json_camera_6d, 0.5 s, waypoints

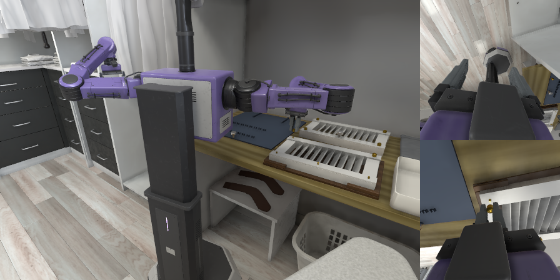R 421 -58 1162, 2 92 40, 80 23 -56, 15. L -518 -284 1266, 2 92 40, 92 -17 35, 94. Base. Camera 528, -2 -92 -40
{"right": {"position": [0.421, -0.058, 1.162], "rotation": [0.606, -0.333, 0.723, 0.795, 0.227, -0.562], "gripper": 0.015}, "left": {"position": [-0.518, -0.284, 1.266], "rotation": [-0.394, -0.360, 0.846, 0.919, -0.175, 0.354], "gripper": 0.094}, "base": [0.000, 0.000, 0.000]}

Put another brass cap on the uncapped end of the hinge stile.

{"right": {"position": [0.422, -0.032, 1.173], "rotation": [0.606, -0.333, 0.723, 0.795, 0.227, -0.562], "gripper": 0.000}, "left": {"position": [-0.518, -0.284, 1.265], "rotation": [-0.394, -0.359, 0.846, 0.919, -0.175, 0.353], "gripper": 0.094}, "base": [0.000, 0.000, 0.000]}
